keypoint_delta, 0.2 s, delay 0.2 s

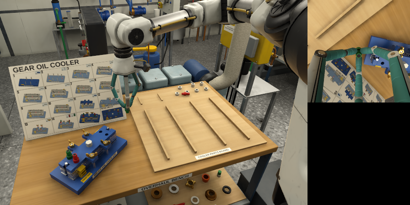R -99 478 681, 0 100 0, -74 0 -67, 9, tips 0 -10 199, 9 5 200, -10 6 199. Base. Camera 1483, 0 56 83, 100 -1 0

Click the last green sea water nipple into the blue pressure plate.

R429514427488500497511499501t500506498i489494496m510493496 B500500500
